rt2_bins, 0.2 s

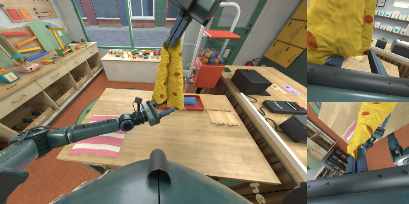R 470 -40 1281, 5 44 -90, -58 -72 -39, 2. L 452 -59 1017, 42 -90 10, -91 -42 0, 52. Base. Head 2 44. Camera 111 3 1366, 72 3 -69, 4 -100 0

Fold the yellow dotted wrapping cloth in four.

0 128 128 128 128 128 128 255 129 126 129 128 128 128 159 128 128 128 128 128
